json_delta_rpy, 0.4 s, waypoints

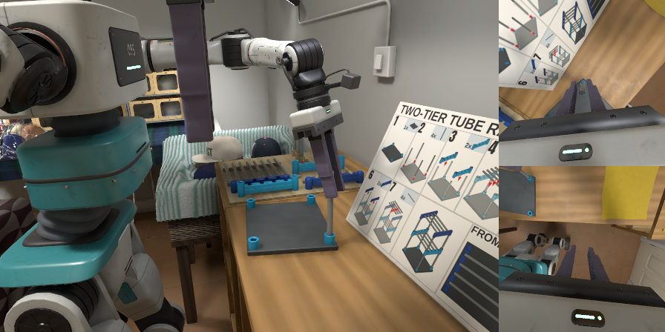R 300 -365 338, 0 0 -100, 1 -100 0, 30. L 522 -84 137, 20 -16 -97, -62 -78 0, 26. Base. Camera 333 -706 406, 4 95 -32, 100 -6 -6

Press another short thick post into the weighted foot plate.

{"right": {"position": {"x": 0.0, "y": -0.1, "z": -0.3}}, "left": {"position": {"x": 0.6, "y": 0.2, "z": 41.6}, "rotation": {"roll": 0.0, "pitch": 0.0, "yaw": -0.5}, "grip": 0.23}, "base": {"forward": -0.1, "left": 0.0, "turn_left": 0.0}}
